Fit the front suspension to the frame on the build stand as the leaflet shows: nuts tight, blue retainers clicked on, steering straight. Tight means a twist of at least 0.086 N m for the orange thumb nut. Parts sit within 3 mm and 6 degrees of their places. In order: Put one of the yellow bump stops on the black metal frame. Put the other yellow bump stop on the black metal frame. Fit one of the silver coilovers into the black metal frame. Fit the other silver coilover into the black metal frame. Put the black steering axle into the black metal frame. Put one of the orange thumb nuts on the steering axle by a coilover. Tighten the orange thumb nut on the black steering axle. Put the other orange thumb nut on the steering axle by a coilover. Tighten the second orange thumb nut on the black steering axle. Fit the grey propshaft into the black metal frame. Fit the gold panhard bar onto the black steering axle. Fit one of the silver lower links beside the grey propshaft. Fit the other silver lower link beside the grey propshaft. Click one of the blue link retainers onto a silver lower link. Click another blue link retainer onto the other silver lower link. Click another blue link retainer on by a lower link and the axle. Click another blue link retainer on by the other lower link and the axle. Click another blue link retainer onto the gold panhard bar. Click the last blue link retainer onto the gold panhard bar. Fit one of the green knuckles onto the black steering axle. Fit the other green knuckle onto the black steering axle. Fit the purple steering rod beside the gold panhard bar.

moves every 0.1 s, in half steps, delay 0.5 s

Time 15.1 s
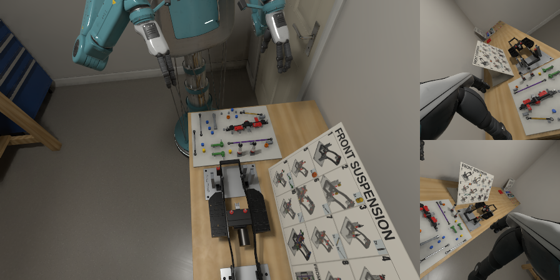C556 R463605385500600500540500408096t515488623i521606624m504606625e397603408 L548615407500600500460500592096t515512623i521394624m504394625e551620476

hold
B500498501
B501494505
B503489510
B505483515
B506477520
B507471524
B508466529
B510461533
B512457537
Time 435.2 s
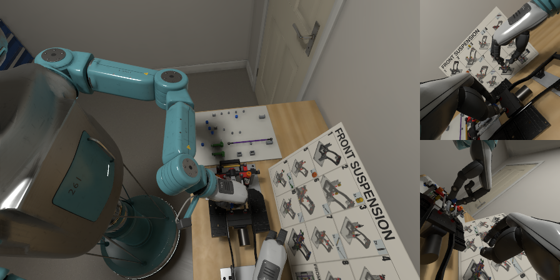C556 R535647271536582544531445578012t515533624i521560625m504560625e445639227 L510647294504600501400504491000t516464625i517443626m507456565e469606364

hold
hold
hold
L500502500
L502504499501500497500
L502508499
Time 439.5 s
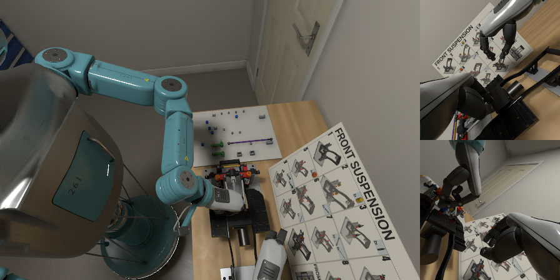C556 R535647272536582544531445578012t515533624i521560625m504560625e445639227 L508654292504600500400504492000t508455622i519458621m506456564e468610363

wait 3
Lt509486494i501506496m500501502
Lt508499500i499494502m500501505
Lt507511503i497481505m500501510
Lt507514503i497480505m500500508
Li497482504m500500506
Lt506509502i497483504m500500503
Li497483504
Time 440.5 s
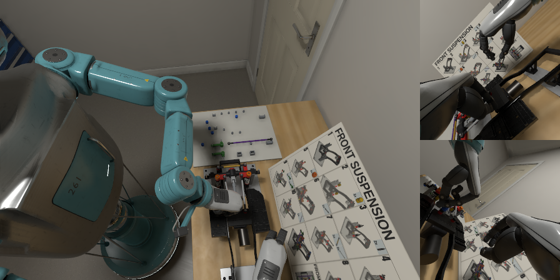C556 R535647272536582544531445578012t515533624i521560625m504560625e445639227 L508655292504600500400504492000t508454621i519459620m506455563e468611363

Li497481505
Li496479505
Li496477505
L515492508i496475505
L522480514i495474505
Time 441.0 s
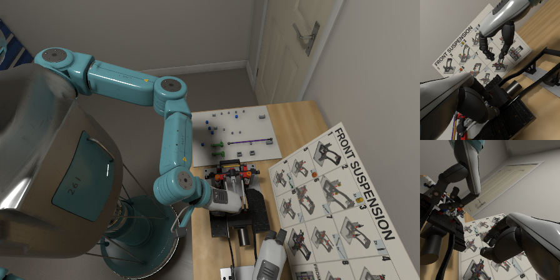C556 R535647271536582544531445578012t515533624i521560625m504560625e445639227 L507654292504600500400504492000t515468624i517450621m506456573e468610362

L527468525501496497500i495472505
L516470539i497486502
L506472555i501509499
L505482577i502515498
L509494595501500502500i502514498e497496592
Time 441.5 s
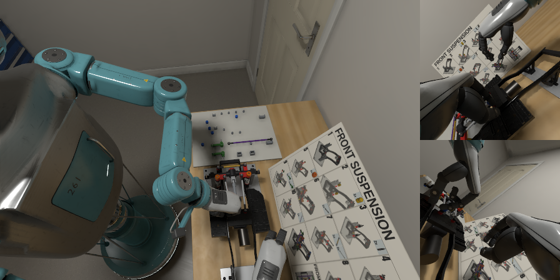C556 R535647271536582544531445578012t515533624i521560625m504560625e445639227 L507654291504600500400504493002t515468624i517447622m506456574e468610362

L510500606e490496600
L511502608e482498602
L509506608499500503500e474502599
L511508608e468502592
L512510609e462498589
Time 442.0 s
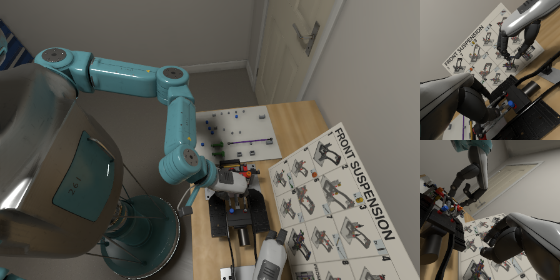C556 R535647271536582544531445578012t515533624i521560625m504560625e445639227 L511647304505600500401505491010t515469624i514431627m506456574e469608373

L511512608501498502500e458496584
L511514608e453496579
L511516608501500502500
L511516608
L510518606499500503500
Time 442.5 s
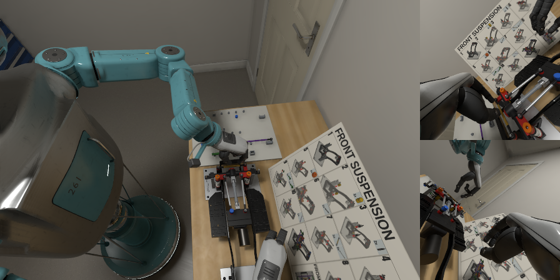C556 R535647272536582544531445578012t515533624i521560625m504560625e445639227 L514648332504600500400504491007t515469624i515437625m506456574e464607399

L510518606
L510522606
L510524606501498502500e452488543
L510528601e459488535
L510528592
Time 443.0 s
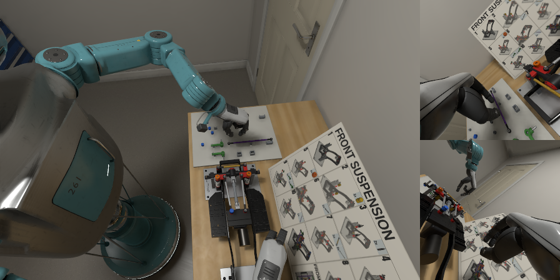C556 R535647272536582544531445578012t515533624i521560625m504560625e445638227 L517651360503600500400503491007t515469624i515437625m506456574e451607420

L506532574
L506534555
L502534532
L501530513
L501520502
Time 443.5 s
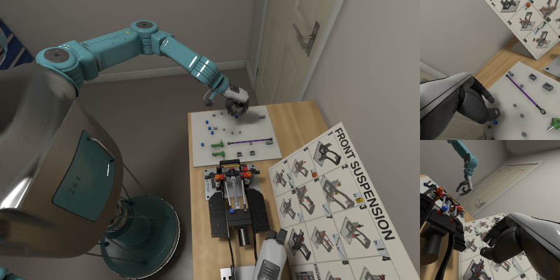C556 R535647272536582544531445578012t515533624i521560625m504560625e445639227 L520657388501600500401501490007t515469624i515437625m506456574e438605432

hold
hold
hold
hold
hold
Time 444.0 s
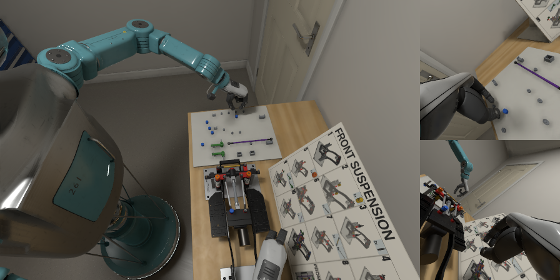C556 R535647272536582544531445578012t515533624i521560625m504560625e445639227 L521666401501600500401501490007t515469624i515437625m506456574e434606435

hold
L500522500t500503500i500498500
L500542500499500503500
L500548500t500502500
L501538502
L498530501
L500520500
L500510500
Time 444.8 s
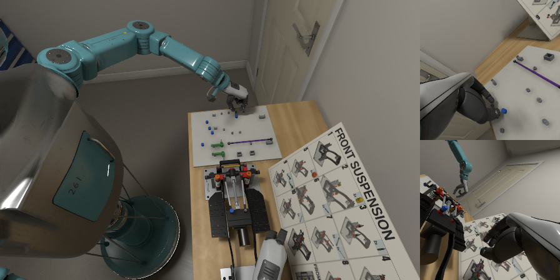C556 R535647272536582544531445578012t515533624i521560625m504560625e445639227 L521668401501600500401501490007t515469624i515437625m506456574e434607435

L500504500
hold
hold
Lt500495500i500504500
hold
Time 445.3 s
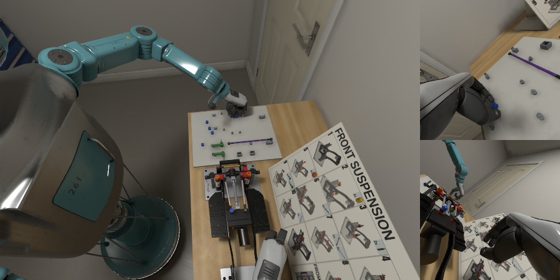C556 R535647272536582544531445578012t515533624i521560625m504560625e445639227 L521678401500600500401500490010t515471624i515436625m506456574e435611433

Lt500495500i500505500
Lt500495500i501506500
Lt500496500i501506500
Lt500495500i501507500
Lt500498499i500505498
Lt501494498i501508497m500500499
Lt501490496i502511495m500500497
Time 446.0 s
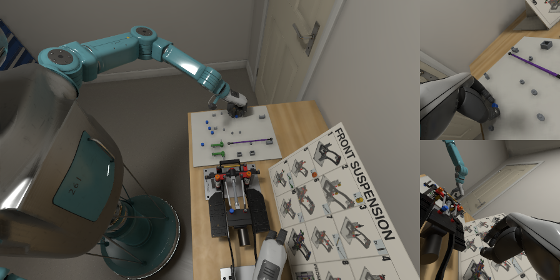C556 R535647271536582544531445578012t515533624i521560625m504560625e445639227 L521678401500600500401500490005t515467624i515438626m506456574e435611433

Lt502489496
Lt501489496i502511496m500500497
Lm500500497
Li502511497m500500497
Lm500500497
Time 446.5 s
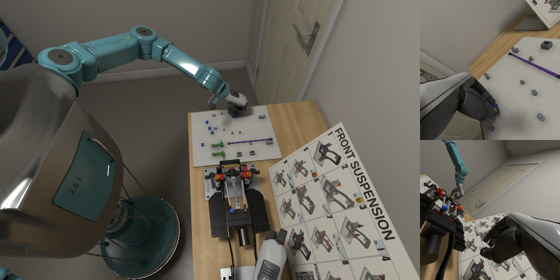C556 R535647272536582544531445578012t515533624i521560625m504560625e445639227 L521678401500600500401500490001t515465625i516442626m506456574e435611433

hold
Lt502490497m500500497
hold
L499494498
L499476494m500500497
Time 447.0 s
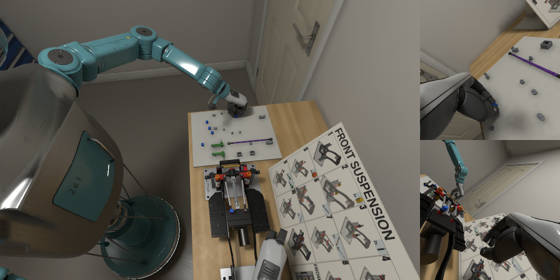C556 R535647272536582544531445578012t515533624i521560625m504560625e445639227 L521678401500600500401500490000t515464624i516442625m506456569e435611433

L501458479
L499452456e515484495
L501450431e524486486
L499452414
L500452405500502500500
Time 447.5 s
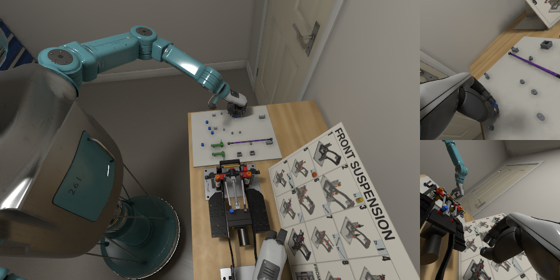C556 R535647272536582544531445578012t515533624i521560625m504560625e445639227 L521677401500600500401500490000t515464624i516442626m506456566e435611433

L500456401
L500458401501500497500
L500460401e552496451
L499464399e553494444
L501464398t503489497m500499499e554494437
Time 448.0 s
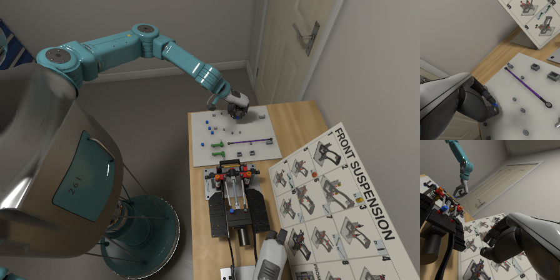C556 R535647272536582544531445578012t515533624i521560625m504560625e445638227 L521665387500600500401500490000t515464624i516442626m506456563e440608431

L500466396500502500500e552494431
L500468396
L498470397
L498472397
L500474396499500498500
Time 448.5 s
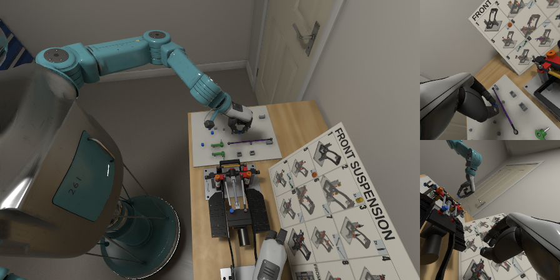C556 R535647272536582544531445578012t515533624i521560625m504560625e445639227 L521655361501600500401501490000t515464624i516442626m506456563e452608419

L502476395e530484409
L499480394501500497500e524482405
L498486393e518486401
L498494397e509492403
L500504405499502498500e502496411
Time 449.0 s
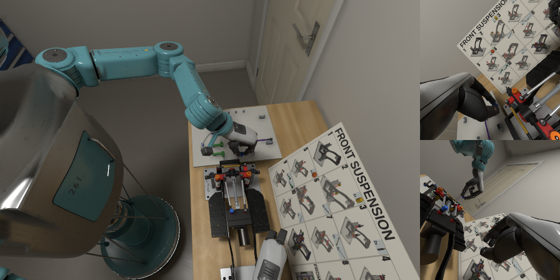C556 R535647272536582544531445578012t515533624i521560625m504560625e445639227 L520646334501600500400501491000t516464624i516442626m506455563e465606398

L500518425
L499534452
L500540476499500498500
L500534491
L499524498
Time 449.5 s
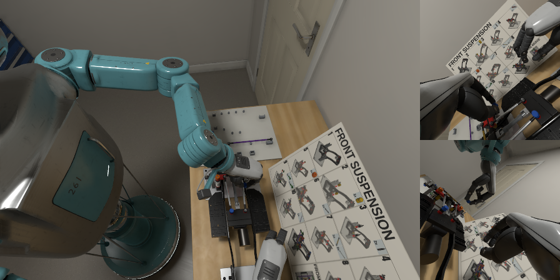C556 R535647272536582544531445578012t515533624i521560625m504560625e445639227 L520642306502600501400502491000t516464624i516442626m506455562e470603373

hold
hold
hold
hold
hold
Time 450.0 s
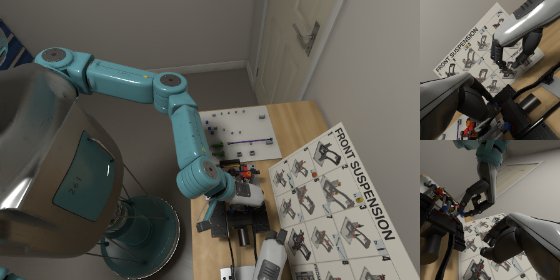C556 R535647272536582544531445578012t515533624i521560625m504560625e445639227 L520649294503600501400503491000t516464624i516442626m506455562e469606361

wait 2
L499502503
L500506504
L499510503
L500510500
L500508500
L500508500
L500510500
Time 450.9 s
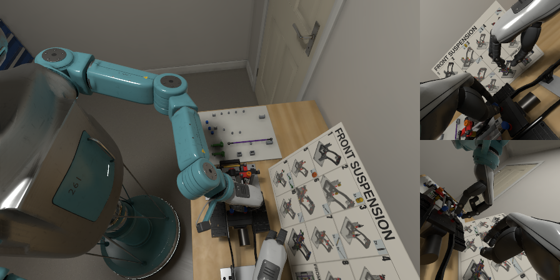C556 R535647272536582544531445578012t515533624i521560625m504560625e445639227 L520651294504600500400504491000t516464624i516442626m506455562e469607362

L500500500
hold
hold
hold
hold
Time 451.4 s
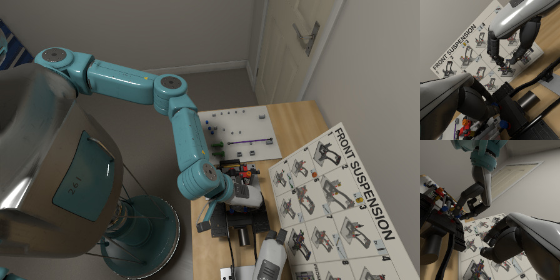C556 R535647272536582544531445578012t515533624i521560625m504560625e445639227 L520652294504600500400504492000t516464624i516442626m506455562e468608362

hold
L500498500
L500494500
hold
hold
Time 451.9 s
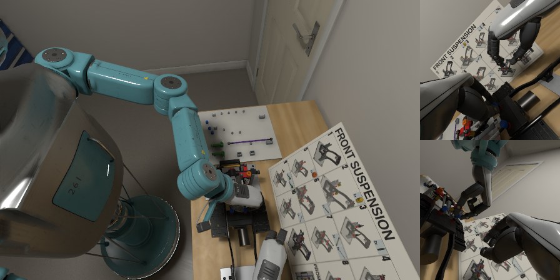C556 R535647272536582544531445578012t515533624i521560625m504560625e445639227 L520652294504600500400504491000t516464624i516442626m506455562e468608362

L500498500
hold
hold
hold
hold
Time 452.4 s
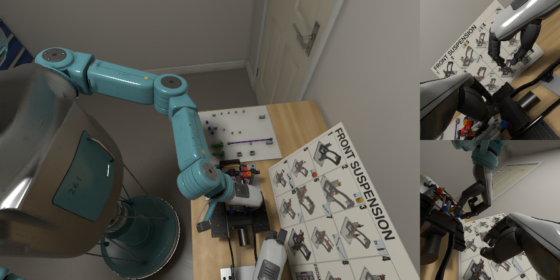C556 R535647272536582544531445578012t515533624i521560625m504560625e445639227 L520652294504600500400504491000t516464624i516442626m506455562e469608362

L500502500501500497500
L501502502503500496500
L501504502503500496500
L503504501
L500508500
L500510500
L500508500
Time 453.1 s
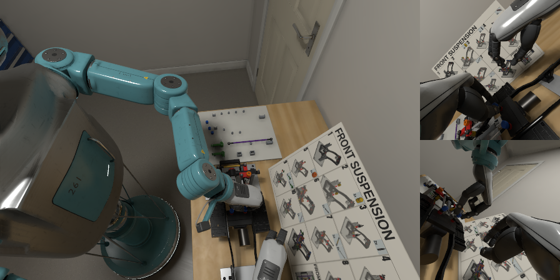C556 R535647272536582544531445578012t515533624i521560625m504560625e445639227 L520652295505600501400505492000t516464624i516442626m506455562e469608362

L500504500
hold
hold
L500502500t502483494i502517493m500501501
L500504500t503475490i504525489
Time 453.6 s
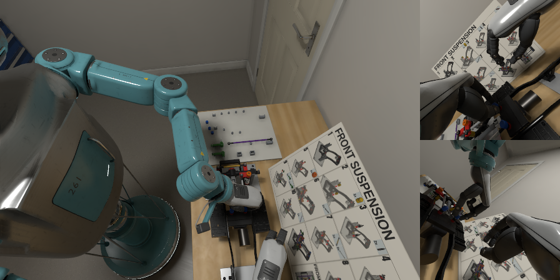C556 R535647272536582544531445578012t515533624i521560625m504560625e445639227 L520653295506600502401506492000t516464624i516442626m506455562e468608362

L500506500i505525488
L500508500t503475489i505525488
L500510500m500499499
L500512500
L500514500
hold
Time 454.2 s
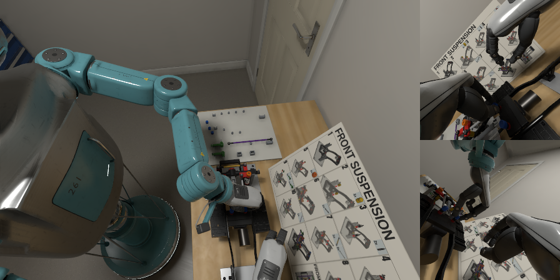C556 R535647272536582544531445578012t515533624i521560625m504560625e445639227 L520654295506600502401506492000t516463624i516443626m506456563e468609362

L499512503
hold
L501508502
L501502502
L500500500
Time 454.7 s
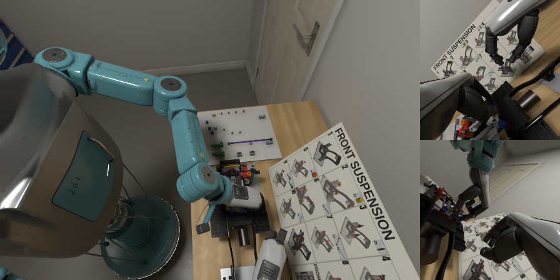C556 R535647272536582544531445578012t515533624i521560625m504560625e445639227 L520654295506600501401507492000t516463624i516443625m506455562e468609362

L500498500
hold
hold
Lt502481493i503520492
Lt501493498i501507498
Lt500501500i500499500
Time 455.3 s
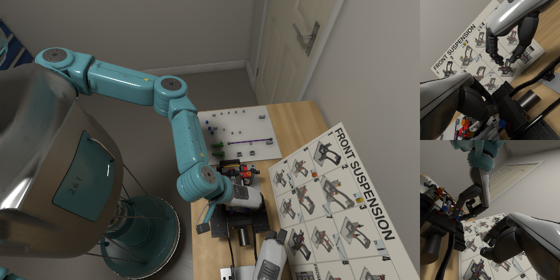C556 R535647272536582544531445578012t515533624i521560625m504560625e445639227 L520654295506600502401506492000t516463624i516443626m506455562e468609362

Lt500501500i500499500
Lt500502500i500498500
Lt500502500
Lt500503499i499497499
hold
Lt500502500m500500501
Li500499500m500501505
Lm500503506
Lm500501505
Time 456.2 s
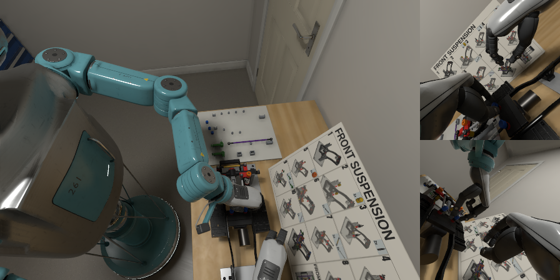C556 R535647272536582544531445578012t515533624i521560625m504560625e445639227 L520654295506600502401506492004t516466624i516440626m506455562e468609362

L500498500m500502505
L500492500
L501482502m500501504
L504474514
L508470532
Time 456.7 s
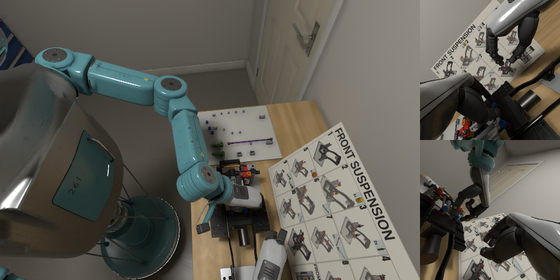C556 R535647272536582544531445578012t515533624i521560625m504560625e445639227 L520654295506600502401506492007t515468624i515437625m507456566e468609362

L514476558m500499501
L520486579501500502500m500499501e505490571
L525494595499500503500e500492584
L528498602m500499501e493496588
L527502604499500503500e487500586
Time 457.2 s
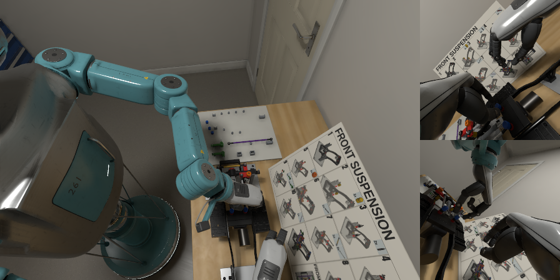C556 R535647271536582544531445578012t515533624i521560625m504560625e445639227 L520650296506600502401506492006t515468624i515437625m507458572e469607363

L527506604e483500581
L527508604
L527508604501498502500
L527510604
L526512603499500503500
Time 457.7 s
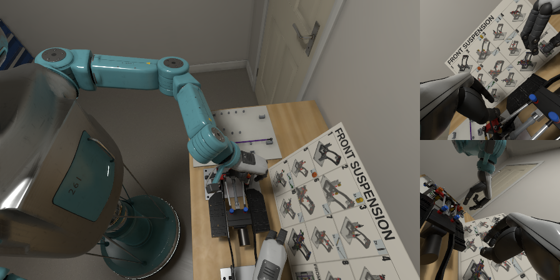C556 R535647272536582544531445578012t515533624i521560625m504560625e445639227 L526647316505600501400505492007t515468624i515437625m507457573e469606381

L526512603e472496557
L527512604e474494552
L527514604e475496545
L526518603498498501500
L526518603
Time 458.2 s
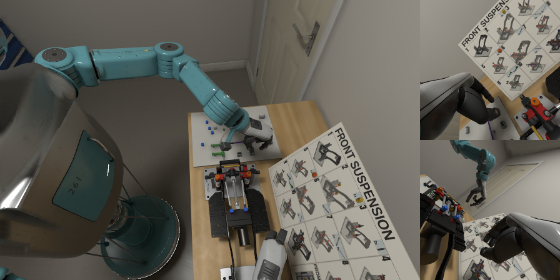C556 R535647272536582544531445578012t515533624i521560625m504560625e445638227 L533649344504600502400504491007t515468624i515437625m507457574e464606401

L526520603501500502500
L527520600501500502500
L526522598
L524526593
L522528585500500500500
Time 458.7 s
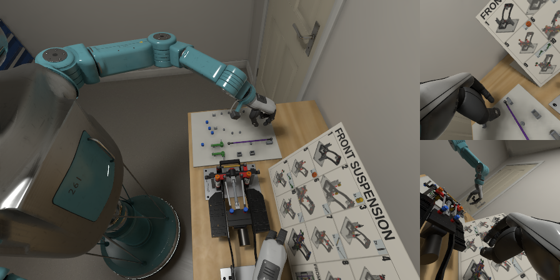C556 R535647272536582544531445578012t515533624i521560625m504560625e445639227 L540652371502600500400502491007t515468624i515437625m507457574e456606414

L515532566
L511534546
L507532523500498500500
L503526505
hold
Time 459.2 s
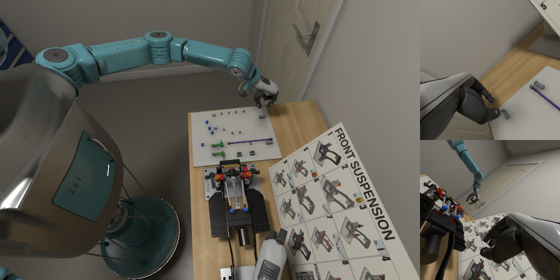C556 R535647272536582544531445578012t515533624i521560625m504560625e445639227 L547658398501600500400501491007t515468624i515437625m507457574e453607418

L500506500e502494499
Le503492501
hold
hold
L500498500
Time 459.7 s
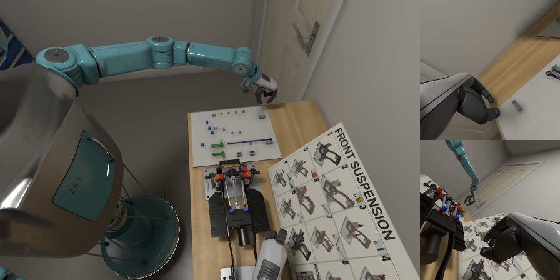C556 R535647272536582544531445578012t515533624i521560625m504560625e445639227 L550666408500600500401500490007t515468624i515437625m507457574e454610416

hold
hold
hold
L497482499500502500500t500503500i500498500
L492464497500504500500
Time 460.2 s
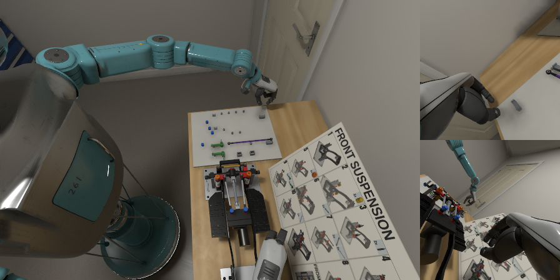C556 R535647272536582544531445578012t515533624i521560625m504560625e445639227 L550667408500600500401500490007t515468624i515437625m507457574e454609416

L471458494500514500500
L443466487500526500500
L422474484501534502500
L408482479499536503500
L403488477498538501500
L400494476498538501500
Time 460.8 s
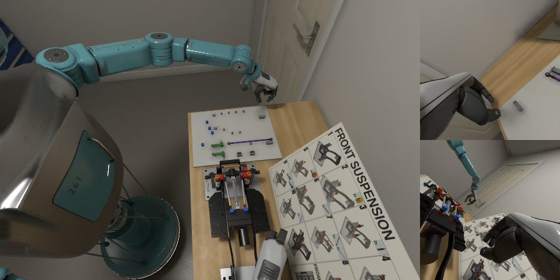C556 R535647272536582544531445578012t515533624i521560625m504560625e445639227 L549662407501600500400501492010t515471624i516436625m507457574e453608417

L400498476499536503500
L400502476499536503500
L402508475499538503500
L403512477499538503500
L410516478498536501500
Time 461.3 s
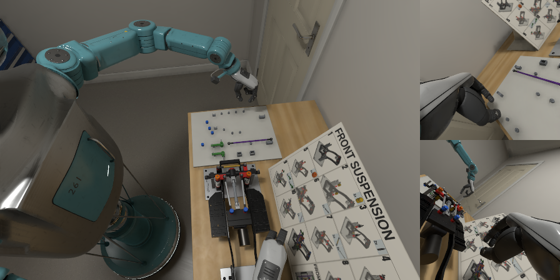C556 R535647272536582544531445578012t515533624i521560625m504560625e445639227 L527656403501600501403501523011t515471624i516435625m507457574e437605433

L420522480498532501500
L438530485499526503500
L458536491499520503500
L480534494
L493528499500504500500
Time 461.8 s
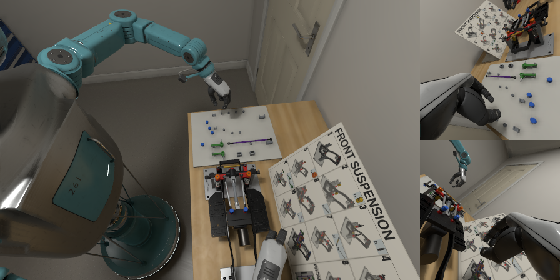C556 R535647272536582544531445578012t515533624i521560625m504560625e445639227 L501658397501600501415500553011t515471624i516435625m507457574e420600443

L500516500500502500500
hold
L500500500
hold
hold
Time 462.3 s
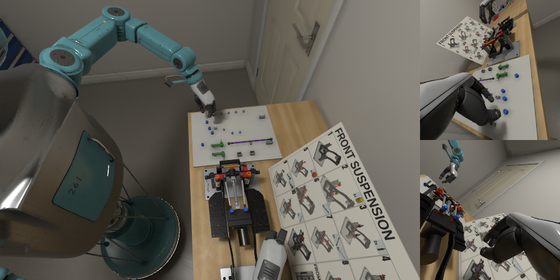C556 R535647272536582544531445578012t515533624i521560625m504560625e445639227 L489666394500600500426500567011t515471624i516435625m507457574e412599445

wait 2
L500520500
L500542500
L500548500
L500540500
L500528500
L500520500e508498498
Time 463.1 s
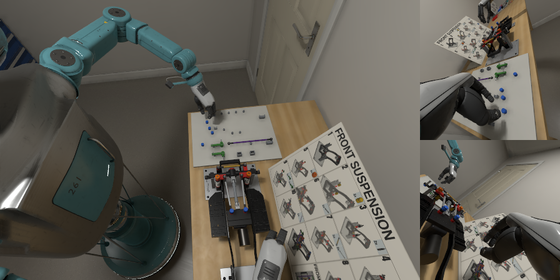C556 R535647272536582544531445578012t515533624i521560625m504560625e445639227 L489667394500600500426500568011t515471624i516435625m507457574e413599445

L500510500e506494499
Le500498500
hold
Li499499500
hold
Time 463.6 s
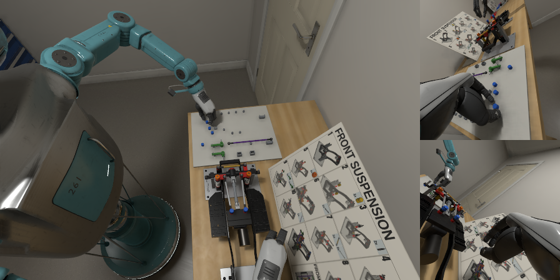C556 R535647272536582544531445578012t515533624i521560625m504560625e445639227 L489677394500600500426500568011t515471624i516435625m507457574e415603444

Lt500495500i500504500
Lt500496500
Lt500496500
Lt500496500i501505500
hold
Lt500497500i501505500
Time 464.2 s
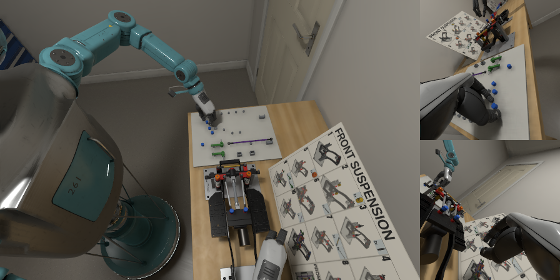C556 R535647272536582544531445578012t515533624i521560625m504560625e445638227 L489678394500600500426500568010t515471624i515436625m507457574e415602444

Li500502500
Lt500497499i500504499
Lt500493498i501508497m500500497
Lt501490497i502511496
Lt501492498i502508497m500500497
